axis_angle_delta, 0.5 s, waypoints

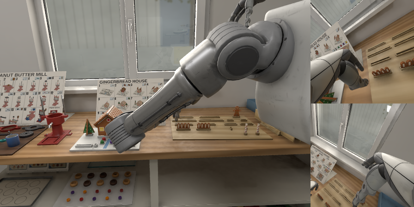R 539 -54 1395, 17 28 -94, 98 4 19, 104, tips 9 -10 133, 25 112 135, 7 113 135, -11 113 131. L 574 233 947, 8 -3 -100, -100 -6 -8, 15, tips 15 -29 134, 16 -73 135, 7 -47 80, -11 -44 71. Base. Camera -308 477 1281, 95 -15 -27, -16 -99 -2

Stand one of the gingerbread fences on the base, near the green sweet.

right position: 0.0 0.1 0.0
left position: 1.3 -4.1 -2.0; rotation: 0.18 0.14 -0.97 10.1; gripper: 1.5; thumb: 0.0 0.1 0.0; index: 0.0 0.0 0.0; middle: 0.0 0.1 0.0; ring: 0.0 0.0 0.0
base: 0.0 0.0 0.0
